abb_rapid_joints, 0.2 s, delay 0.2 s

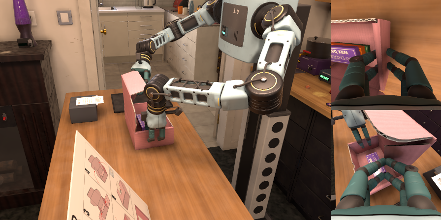R joints 47 47 -68 107 77 -37 69, 486 -33 145, 31 74 -60, 92 -38 0, 0, tips 18 -5 131, 19 6 130, -19 3 130, -19 -9 130. L joints 43 47 -60 95 71 -76 -50, 460 173 46, 1 -26 -97, -1 97 -26, 3, tips 18 7 130, 19 -12 130, -19 -11 130, -19 8 130. Torso joints 814. Base. Camera 624 974 570, -22 -86 -45, -97 24 1
T_ROB_R: MoveAbsJ [47.4,47.4,-67.5,107.2,77.2,-37.2,68.7], vmax, fine, tool0;
T_ROB_R: g_MoveTo 0.0;
T_ROB_R: Set_thumb [18.1,-5.0,131.2];
T_ROB_R: Set_index [18.6,5.7,130.1];
T_ROB_R: Set_middle [-18.6,2.7,129.5];
T_ROB_R: Set_ring [-18.6,-8.7,129.6];
T_ROB_L: MoveAbsJ [43.3,46.9,-60.4,95.2,71.3,-75.6,-49.9], vmax, fine, tool0;
T_ROB_L: g_MoveTo 3.2;
T_ROB_L: Set_thumb [18.4,6.9,129.8];
T_ROB_L: Set_index [18.6,-12.5,130.4];
T_ROB_L: Set_middle [-18.6,-11.5,130.2];
T_ROB_L: Set_ring [-18.6,8.0,130.4];
Set_torso [813.6];
Set_base [0.0,0.0,0.0];

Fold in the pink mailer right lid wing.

T_ROB_R: MoveAbsJ [41.4,39.0,-64.0,110.7,37.9,-42.8,109.3], vmax, fine, tool0;
T_ROB_R: Set_thumb [18.6,-2.3,130.0];
T_ROB_R: Set_index [18.6,3.3,129.1];
T_ROB_R: Set_middle [-18.6,2.6,128.5];
T_ROB_R: Set_ring [-18.6,-8.6,128.6];
T_ROB_L: MoveAbsJ [43.3,47.0,-60.3,95.2,71.7,-75.4,-50.4], vmax, fine, tool0;
T_ROB_L: g_MoveTo 0.0;
T_ROB_L: Set_thumb [18.3,-13.3,118.6];
T_ROB_L: Set_index [18.6,24.2,103.7];
T_ROB_L: Set_middle [-18.6,25.2,102.7];
T_ROB_L: Set_ring [-18.6,-25.1,107.2];
Set_base [0.0,-0.1,0.0];
